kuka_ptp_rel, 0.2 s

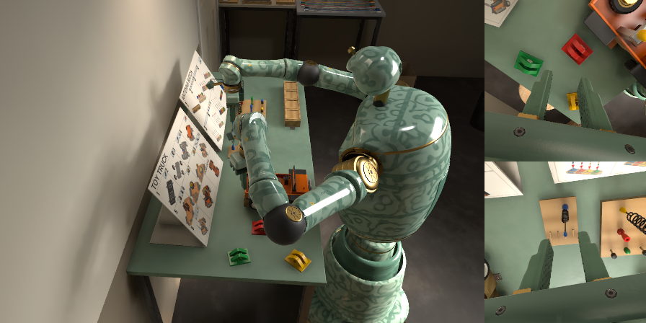R joints 110 -6 -88 35 -128 120 -32, 641 -18 179, 0 0 -100, 53 -85 0, 31. L joints 146 74 -111 127 155 -123 60, 380 326 229, 0 -1 -100, -58 -82 1, 31. Torso joints 231. Base. Camera 19 1031 1017, 36 -66 -66, -88 -48 0

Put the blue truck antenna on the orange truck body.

R: PTP_REL {A1 -0.10, A2 0.29, A3 0.06, A4 0.61, A5 -0.03, A6 -0.06, A7 0.35}
